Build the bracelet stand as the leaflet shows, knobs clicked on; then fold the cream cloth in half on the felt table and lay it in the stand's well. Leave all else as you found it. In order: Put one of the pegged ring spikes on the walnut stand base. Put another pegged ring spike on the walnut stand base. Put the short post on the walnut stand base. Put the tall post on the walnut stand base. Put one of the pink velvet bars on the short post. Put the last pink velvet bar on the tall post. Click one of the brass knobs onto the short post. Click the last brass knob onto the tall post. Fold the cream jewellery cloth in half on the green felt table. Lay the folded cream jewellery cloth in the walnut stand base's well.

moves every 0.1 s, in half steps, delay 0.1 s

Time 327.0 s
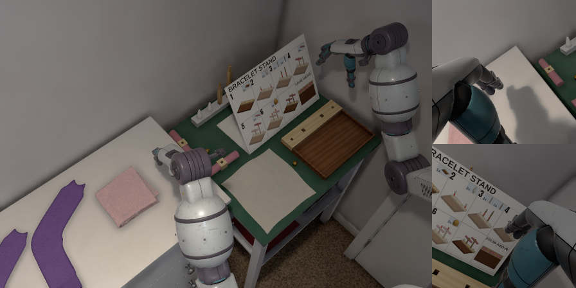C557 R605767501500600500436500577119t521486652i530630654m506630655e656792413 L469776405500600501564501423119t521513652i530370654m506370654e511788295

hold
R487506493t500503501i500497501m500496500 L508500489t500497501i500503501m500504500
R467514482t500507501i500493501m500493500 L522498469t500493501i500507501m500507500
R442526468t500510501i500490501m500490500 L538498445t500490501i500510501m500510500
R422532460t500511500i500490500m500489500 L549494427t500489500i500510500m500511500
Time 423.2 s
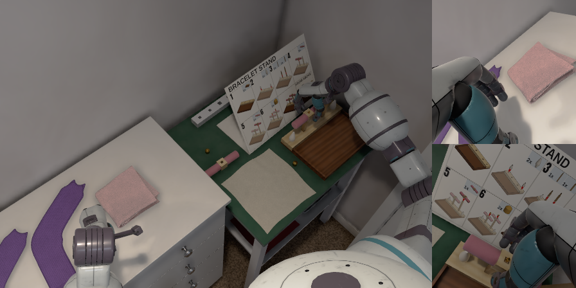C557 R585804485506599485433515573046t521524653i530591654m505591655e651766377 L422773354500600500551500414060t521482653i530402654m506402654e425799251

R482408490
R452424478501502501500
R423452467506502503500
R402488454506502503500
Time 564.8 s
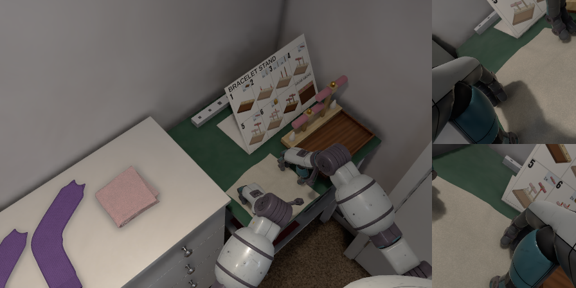C557 R569834436501600499436501577060t521518653i529598655m506598654e648806327 L533833402500600499547499412060t521482653i529402654m506401654e484811286

R500522500500498500500 L500518500
R499522499 L500518500503500500500
R499514499 L500514500
Ri501501500m500501500 L500510500
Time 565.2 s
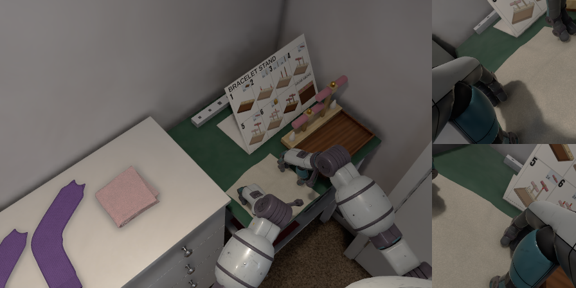C557 R569836436500600500435501576059t521518653i529597655m506598654e648806326 L533834402500600500547500412059t521482653i529403654m506402654e485812285

R500510500 L499510501497500500500i501499500
L500508503m500501501
Rt500499500
R499508499 L500506500t500501500i501499501
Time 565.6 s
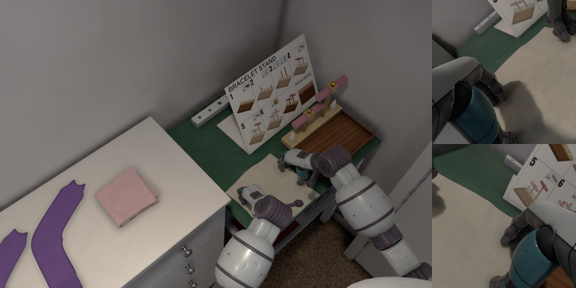C557 R570836436500600500435500576059t521519653i530598654m506598654e649806326 L533834402500600501547501412059t521482653i530402654m506402654e485812284

R499506499t500498500i501501500
Rm500501501
hold
hold
Rt501499501
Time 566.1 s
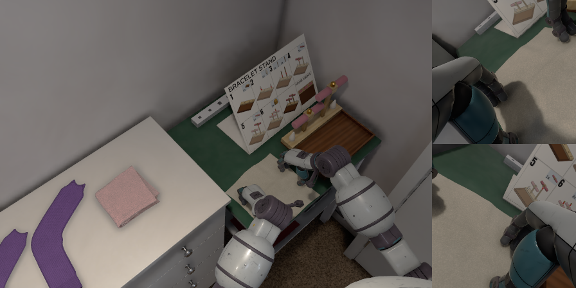C557 R570836435500600500435500576061t521517653i530598654m506598654e649806326 L533834402500600501547501412060t521482653i530402655m506402655e485812284

Ri500500501 L501506501500500500500
hold
R500508500 Li500498500m499500500
L499506501t501500500
Ri500500499
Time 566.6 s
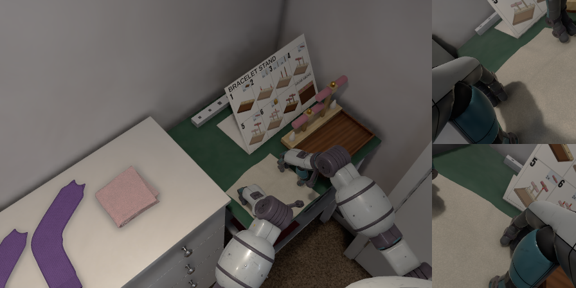C557 R569836435500600500435500576061t522517654i530598655m506598655e649806326 L533834402500600501547501412060t521482653i530402655m505402655e485812284

Rt500500499
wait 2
R501508499500500500500t500501500
L500508500i500499499
Rm499501500 L500508500500500500500t501500501
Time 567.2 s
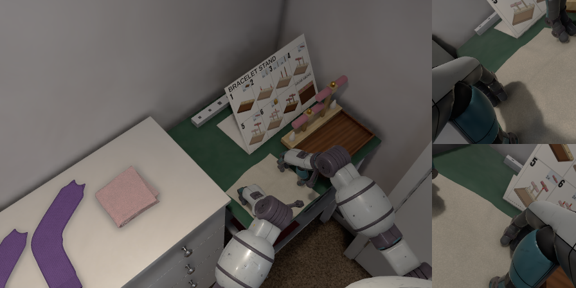C557 R570836435500600500435500576061t522517653i530598654m506598655e649806326 L533834402500600501547501412060t521482653i530402655m505402655e485812284

Lm501500500
Rt499500500 Li500500501
R500508500 Li500501501
Lt501500500
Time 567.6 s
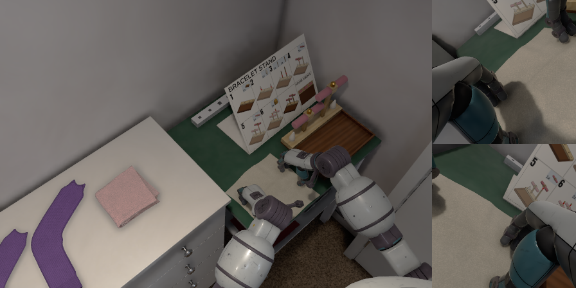C557 R570836435500600500435500576060t522518653i530598654m505599654e649806326 L533834402500600501547501412060t521482654i530401654m506402655e485812284

R500508500i500500501
L500506500
Rm501500501 Lt502500500m499500500
Ri499501500
Rt500501500m501500500
R500510500500500500500 L501508501t501501500i500501499
Ri500501500
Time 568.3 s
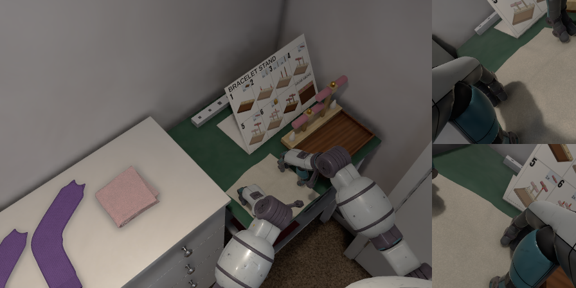C557 R569836435500600500435500576061t521517653i529598655m506598655e649806326 L533834402500600501547501412060t521482653i530402654m505402654e485812284

R500508500
Rt500501501 Lm501500500
Lt502501500
Li500500501
Rt500501500
R500510500501500501500
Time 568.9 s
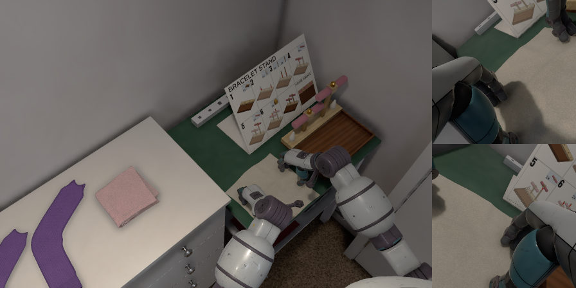C557 R569836435500600500435500576061t521518654i529599655m506599654e649806326 L533834402500600501547501412060t521482653i530402655m506402654e485812284

Li500499500
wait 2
R499508501t500504500i500496500m500497500 L499506504t500497500i500504500m500503500
R499508504t500507500i500493500m500493500 L497506506t500493500i500508500m500507500
R497508506t500511500i500490500m500490500 L497506506t500489500i500511500m500510500
R496508507t500501500i500493500m500493500 L497506506t500488500i500510500m500510500
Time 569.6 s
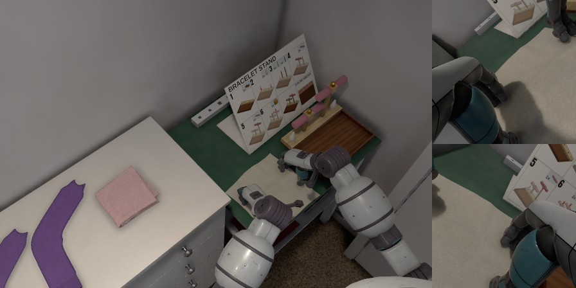C557 R569836436500600500436500576056t521517654i529594655m506594655e648806326 L533834402500600501547501412054t521481653i530406655m506406654e485812284

R494508506t501509499m500499500 L497506509t500490500i500505500m500505500
R493508507t501516497i500493498m500498499 L496506510t500496500i500503500m500503500
R493508507t502523497i500491498m500496499 L494508509t501495500i500501500
R494508506t501520497i500492498m500495499 L494508509t501498500m499500500
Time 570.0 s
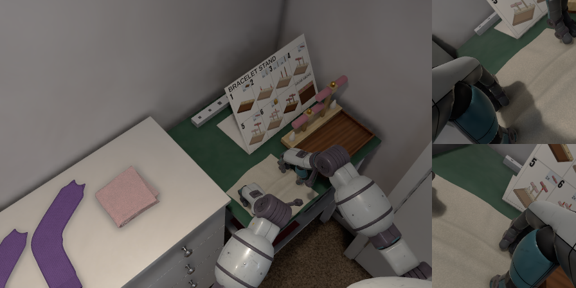C557 R569836437500600500436500576042t521525653i529586654m506589654e647806327 L533834403500600501547501412041t521476654i530414655m506414654e485812285

R494506506t501514498i500494499m500495499 L494508509t501491498i500505499m500502499
R496506507t501509498i500494499m500495499 L494508509t501483497i500509498m500504499
Rm500495500 Lt502481496i500510497m500505498
Rt500501500i500498500 Li500507498m500504499
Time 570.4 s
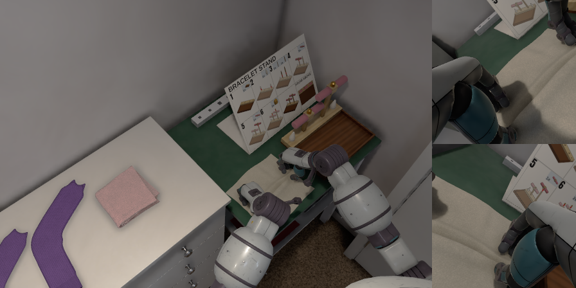C557 R568836437500600500435500576019t523541651i529578652m506583653e647806327 L532834404500600501547501412033t521471653i530419654m506416654e485811286

Rt499497501i500501501 Lt501494499i500502500m500503500
Rt499495502i500502502 Lt500501501i500499501m500501501
Rt499495502m500499501 Lt499504502i500498502
Rt499495502i500502501 Lt499504502
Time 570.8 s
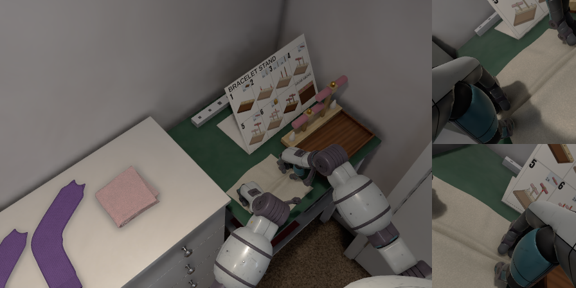C557 R567836438499600501435499576017t522541651i529576653m506581653e647806327 L531834405500600501547501412017t523459651i530424653m506420653e484811286

R500502500497500497500t499498501i501500500m500498500 L500500500t499501501i500501501m500502501
R499496501494500497500t499498501 L499494501497500500500
R494490506493500496500t500497501m500498500 L496488507494500497500t499501500m500503500
R490484513494500494500i500501501 L490484516494500497500t500501501
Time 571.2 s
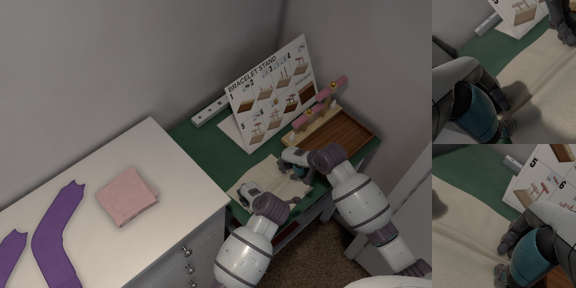C557 R567835438501600498435502576019t522538652i530577653m506579654e646805330 L531833405500600500547500412017t522461652i530425654m506422654e485811287

R485486519496500496500t500497501i500505501m500503501 L485488521494500497500t500505501i500494500m500497500
R483494520497500497500 L483496523496500499500t500504501
R487500513 L489500517
R494500506t500499500 L496502507
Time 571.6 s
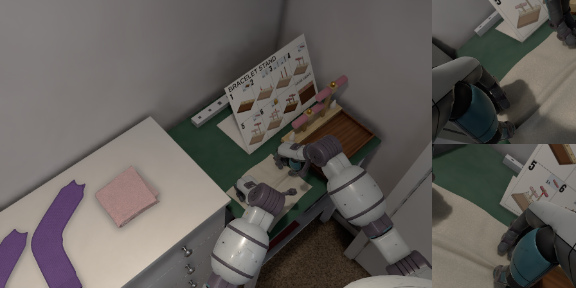C557 R564833441504600496436506576025t522536653i530581654m506581655e643803334 L528832409501600497547497412024t522464653i530420654m506419654e484810290

hold
R501498499 L501500499
R500500500
L500500500
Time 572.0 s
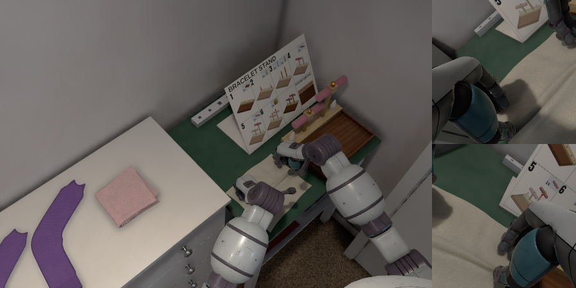C557 R564833442504600496436505576026t521535653i530582654m506581655e642803335 L528831409501600497547497412025t521465653i530419654m506419654e485809291

hold
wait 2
R499504501 L497504503
R494508506 L493508507499500499500
R490512510 L490514510
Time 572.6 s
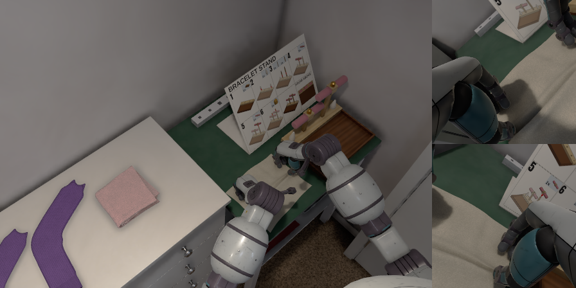C557 R564833442504600496436505576026t521535653i530582654m506581655e641803335 L528832410501600497547497412025t521465653i530419654m506419654e484809291

R487514513499500499500 L489516514499500499500
R490516513 L490516513
R493516510 L492514509
L496514504i500499501
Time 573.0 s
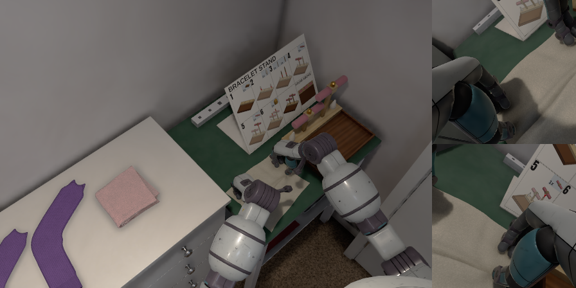C557 R562835444504600495436506576026t522534653i530581654m506581654e639802337 L526834412502600496547496412024t521465653i530421654m506420654e484809292

R501506501t499500500 L497512500497500500500
Ri499502501m499501500 L499510499497500500500i500496502m500498501
L499508501i500495502m500498501
Lm500498501
